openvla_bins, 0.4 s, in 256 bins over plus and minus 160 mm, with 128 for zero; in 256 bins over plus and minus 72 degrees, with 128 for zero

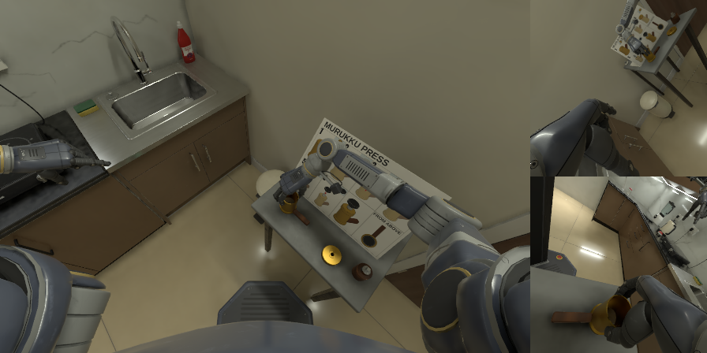R 91 78 762, 0 54 84, -95 26 -17, 50, tips 16 14 124, 24 79 125, 6 79 125, -10 43 56, -22 42 51. L -490 -11 575, 1 29 96, -89 44 -12, 72, tips 15 12 123, 15 -105 124, 6 -44 75, -9 -40 67, -22 -39 60. Base. Head 0 57. Camera 762, 0 -54 -84

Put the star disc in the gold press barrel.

129 106 91 128 128 128 95 128 128 128 128 128 128 128 128 128 128 128 128 128 128 128 128 128 128 128 128 128 191 128 128 128 128 128 128 128 128 128 128 128 128 128 128 128 128 128 128 128 128
